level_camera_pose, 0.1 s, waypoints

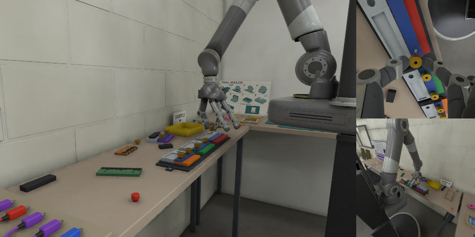R 143 196 1006, 4 100 -3, 62 -5 -78, 21, tips 0 -23 176, 30 111 167, 0 21 178, -30 113 167. Base. Camera 1085, 0 17 99, 100 -1 0
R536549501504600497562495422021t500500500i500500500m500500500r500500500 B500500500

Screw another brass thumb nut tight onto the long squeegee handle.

R537551502504600497572495430007t500503499m500494498r500505496
